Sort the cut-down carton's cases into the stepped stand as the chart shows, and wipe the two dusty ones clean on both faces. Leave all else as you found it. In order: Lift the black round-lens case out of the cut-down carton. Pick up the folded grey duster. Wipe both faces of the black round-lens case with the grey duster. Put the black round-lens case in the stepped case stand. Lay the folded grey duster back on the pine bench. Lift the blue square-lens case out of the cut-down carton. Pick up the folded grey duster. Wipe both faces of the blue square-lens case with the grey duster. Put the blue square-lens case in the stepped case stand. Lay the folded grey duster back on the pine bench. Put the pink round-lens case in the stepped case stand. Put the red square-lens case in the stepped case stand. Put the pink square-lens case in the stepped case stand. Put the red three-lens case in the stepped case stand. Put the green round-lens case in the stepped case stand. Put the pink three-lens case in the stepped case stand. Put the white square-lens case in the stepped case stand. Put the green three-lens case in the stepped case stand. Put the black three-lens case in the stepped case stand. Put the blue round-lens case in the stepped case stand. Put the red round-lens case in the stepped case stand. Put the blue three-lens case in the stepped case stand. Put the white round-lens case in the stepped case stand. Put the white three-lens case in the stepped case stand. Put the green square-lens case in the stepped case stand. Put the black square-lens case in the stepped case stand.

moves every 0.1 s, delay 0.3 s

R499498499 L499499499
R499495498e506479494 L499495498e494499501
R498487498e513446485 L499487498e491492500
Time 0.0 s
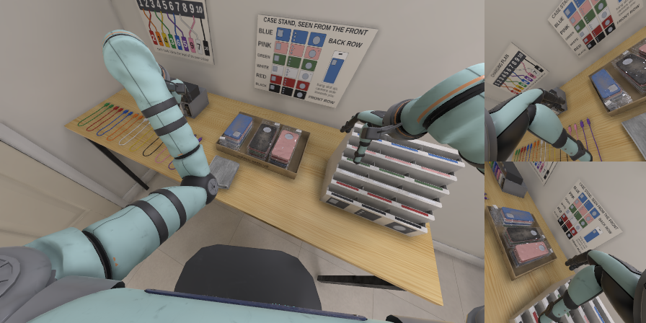C555 R568576316500600500510500600081t513490603i518589604m503590605e627565265 L458578354499600500490500400081t513510603i518411604m503410605e475592295 E505549

R498478498501500500500e510433482 L498478498501500500500e489484498
R499473498e505438484 L498474497e487480498
R499474498e501449488 L498475497e488479499
R499477500e500460492 L499478499e487481499
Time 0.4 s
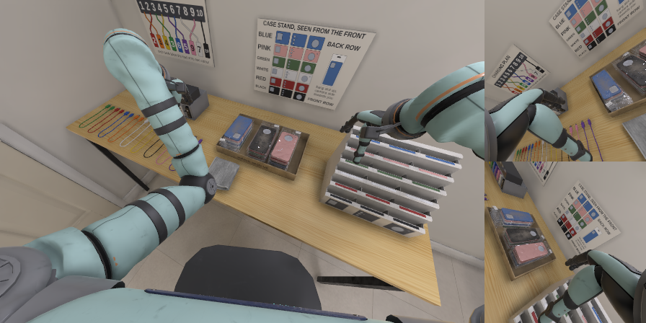C554 R568576318500600500510500600081t513490603i518589604m503590605e630550261 L458577355499600500490500400081t513510603i518411604m503410605e473592296 E505549

R500483501e499469494 L500485501e479488497
Re499479496 L499494501499500499500e480496497
L498499500e490500499
Le498501500
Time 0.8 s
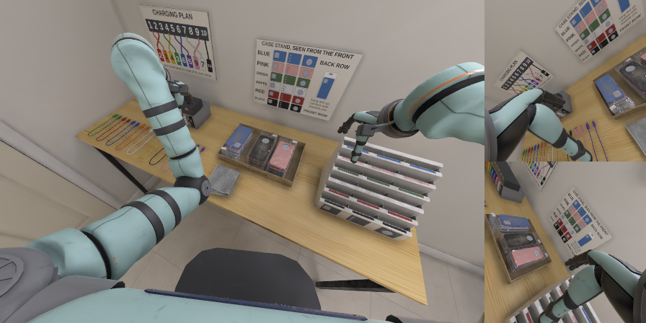C552 R569576322500600500510500600081t513490603i518589604m503590605e631541261 L459578360499600500490500400081t513510603i518411604m503410605e468595300 E505549

R499498499500500500500
hold
hold
B501501495
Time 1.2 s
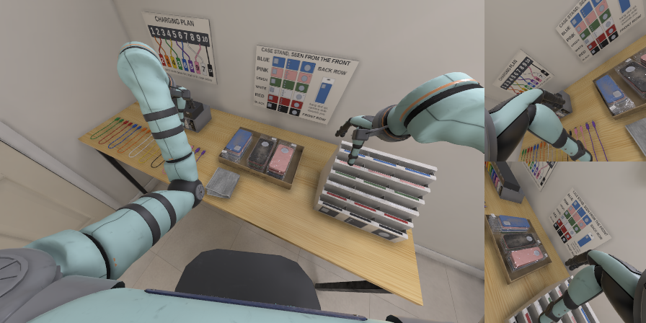C552 R569578323500600500510500600081t513490603i518589604m503590605e631541261 L459580360500600499490499400081t513510603i518411604m503410605e465596299 E505549

B502502485
R498498500 B504503474
B506505462
B507507451
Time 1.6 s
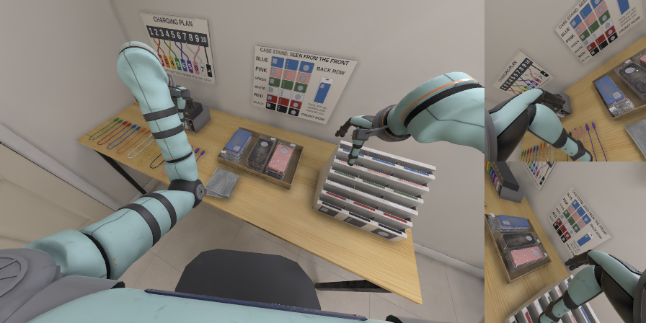C552 R569578323500600500510500600081t513490603i518589604m503590605e631541261 L459580360500600499490499400081t513510603i518411604m503410605e466596300 E505549

B508508443
B509508436
B511509429
B511510426
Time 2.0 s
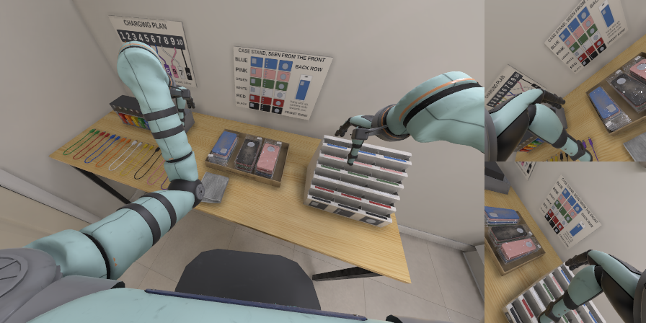C552 R569578323500600500510500600081t513490603i518589604m503590605e631541261 L459580360500600499490499400081t513510603i518411604m503410605e465596299 E505549

B511510425
B511510425
B511509428
B511509432
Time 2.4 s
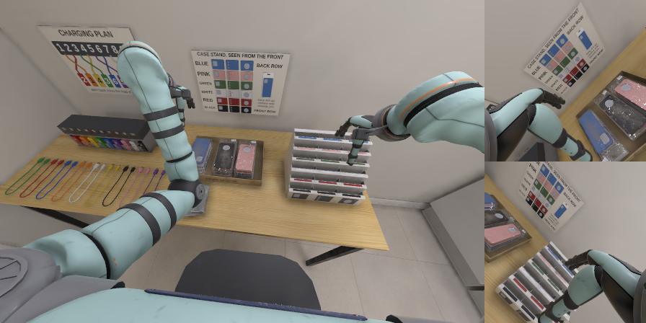C552 R569578323500600500510500600081t513490603i518589604m503590605e631541261 L459580360500600499490499400081t513510603i518411604m503410605e466596299 E505549

B509508439
B507507448
B506506458
B505504468
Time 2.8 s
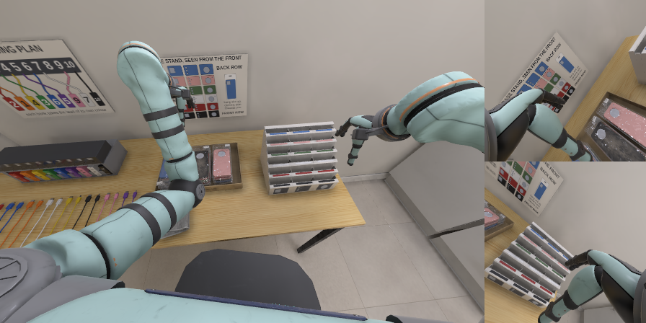C552 R569578323500600500510500600081t513490603i518589604m503590605e631541261 L459580360500600499490499400081t513510603i518411604m503410605e466596299 E505549

B503502480
B501501492
hold
hold
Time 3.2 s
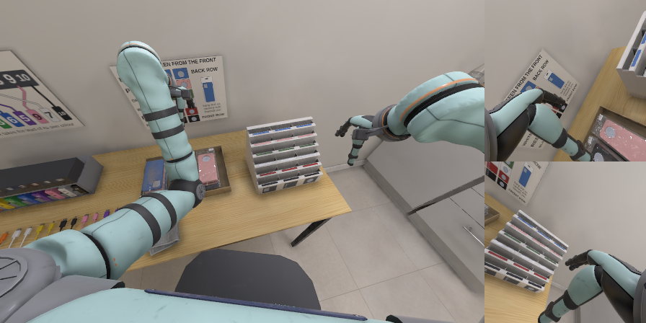C552 R569578323500600500510500600081t513490603i518589604m503590605e631541261 L459580360500600499490499400081t513510603i518411604m503410605e466596299 E505549

hold
hold
hold
hold
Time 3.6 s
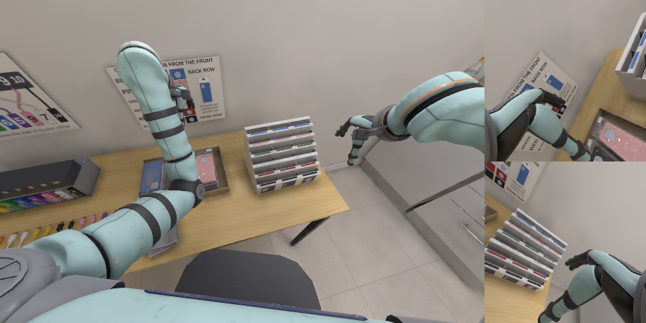C552 R569578323500600500510500600081t513490603i518589604m503590605e631541261 L459579360500600499490499400081t513510603i518411604m503410605e466596300 E505549

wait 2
E500492
E501470
E502446
E502434
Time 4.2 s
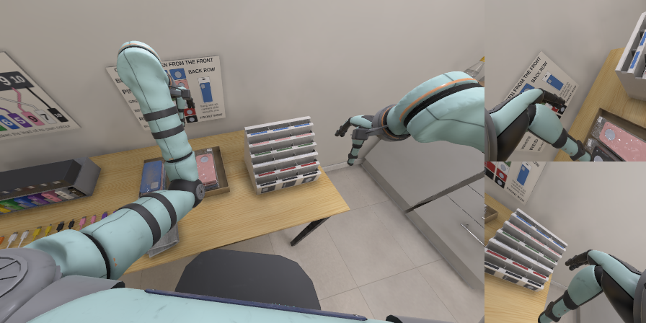C552 R569578323500600500510500600081t513490603i518589604m503590605e631541261 L459580360500600499490499400081t513510603i518411604m503410605e466596299 E505549

E502444
hold
hold
hold
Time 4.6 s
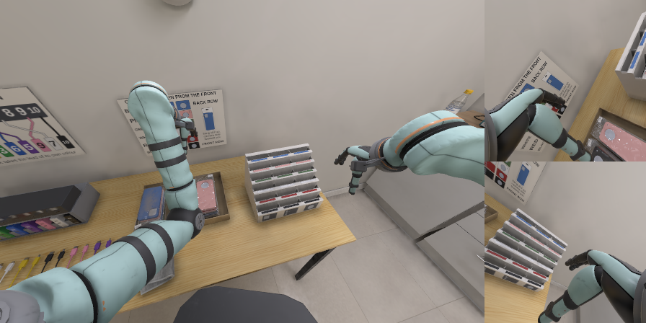C539 R570582320500600500511500599081t513490603i518589604m503590605e631545258 L459584358500600499490499401081t513510603i518411604m503410605e466600297 E506537

hold
hold
hold
hold
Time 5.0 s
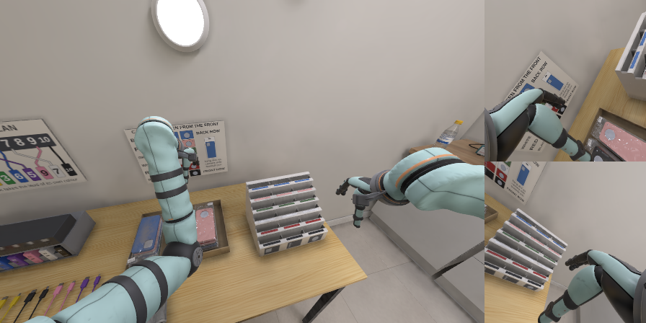C535 R570584319500600500511500599081t513490603i518589604m503590605e631546257 L460585358500600499489499401081t513510603i518411604m503410605e466602297 E506532

Lt500501500i500499500
Lt500506498i500493497m500496498
Lt499513493i500490494m500489494
Lt500517489i500483489m500484490
Lt500515489i500484488m500484489
Lt501509492m500489491
Li500495495
Lt500502498i500498497
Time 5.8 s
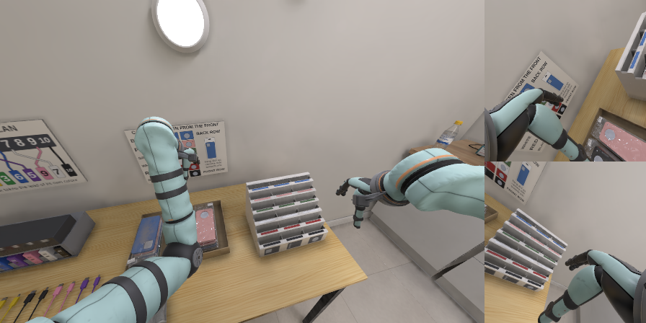C535 R570584319500600500511500599081t513490603i518589604m503590605e631546257 L460585358500600499489499401081t512525595i518399599m503398598e466602297 E506532

Li500499498
Lt500500499
Ri501500500 Lt499500499
Rm501500500 Lt500500499
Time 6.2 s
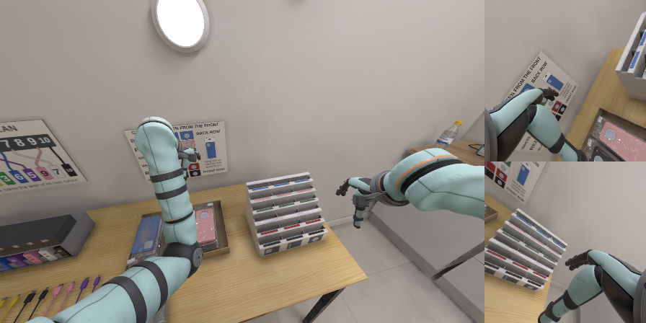C535 R570584319500600500511500599081t513490603i518589604m503590605e631546257 L460585358500600499489499401081t513531590i518391591m503390591e466602297 E506532

Ri502500500m502500500
hold
hold
hold
hold
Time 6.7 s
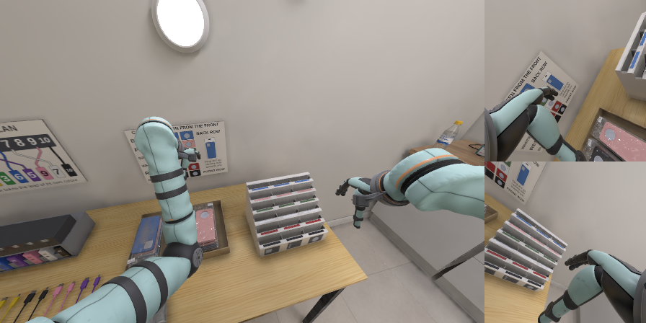C535 R570584319500600500511500599081t513490603i520589604m505590605e631546257 L460585358500600499489499401081t513531589i518390589m503389591e466602297 E506532

hold
L499500499500501500500
L497505502500507502500
L495515506500518505500
L491529508499530507500
L487542506498539507500e443519493
L481551500498544505500e430520487
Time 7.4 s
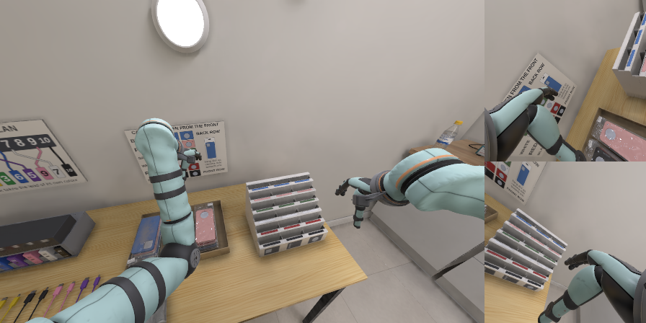C535 R570584319500600500511500599081t513490603i520589604m505590605e631546257 L459589359496600499476498403081t513531589i518390589m503389591e461604297 E506532

L475557491497545500500e427516479
L470557482496542495500e429510474
L468550477497534492500e436503472
L470540477498525491500e447499473
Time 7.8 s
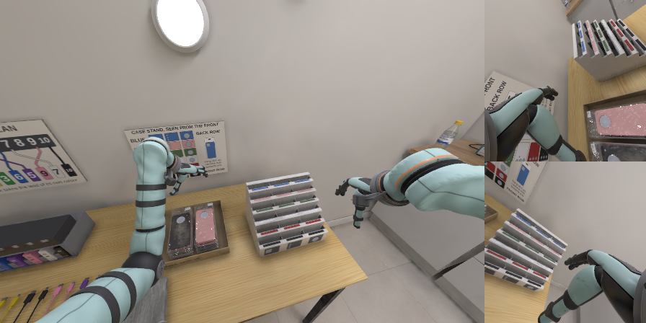C535 R570584319500600500511500599081t513490603i520589604m505590605e631546257 L452611360488599501424491436081t513531589i518390589m503389591e434612291 E506532

L476526481499516491500e462496479
L484515488499509494500e477496487
L493505495
L499500498500501499500
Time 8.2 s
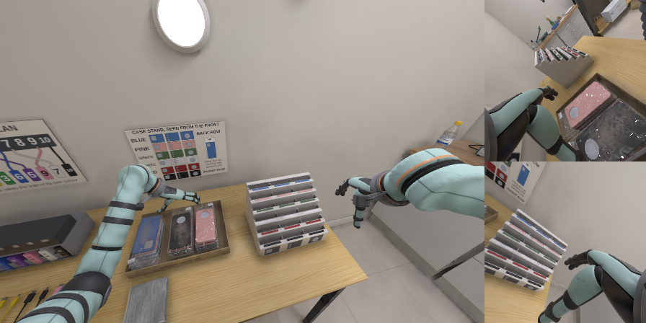C535 R570584319500600500511500599081t513490603i520589604m505590605e632546257 L440629351500600501404500472081t513531589i518390589m503389591e411612280 E506532

hold
hold
hold
hold
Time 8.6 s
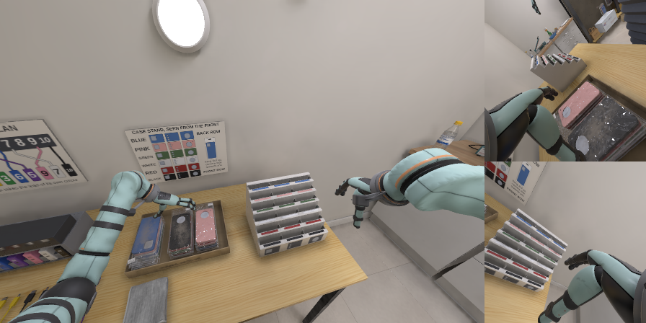C535 R570584319500600500511500599081t513490603i520589604m505590605e632546257 L438631350502600501403502475081t513531589i518390589m503389591e408612279 E506532

hold
L500497498
hold
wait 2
R499499500
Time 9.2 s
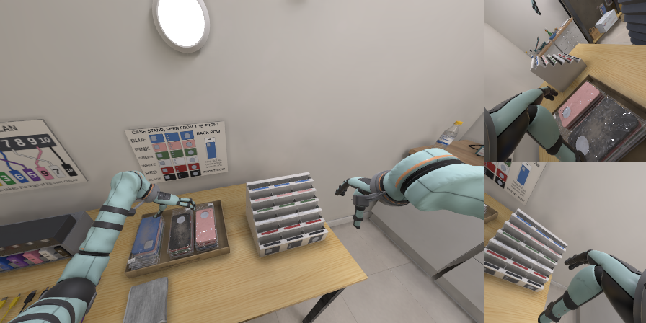C535 R570584319500600500511500599081t513490603i520589604m505590605e632546257 L438631350502600501403502475081t513531589i518390589m503389591e408612279 E506532

R498498504500501501500
R494496513499502504500
R488495523498503507500
R482495532497504510500
R476496539496505512500
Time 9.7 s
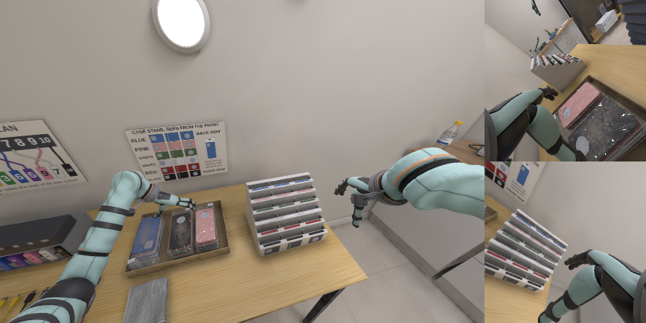C535 R569584321498600500512500599081t513490603i520589604m505590605e630547260 L438630350502600501403502475081t513531589i518390589m503389591e408612279 E506532

R468496544494506513500e471515543
R459498546492507513500e461515548
R451500545490507513500e452512548
R443503541489507512500e443510546
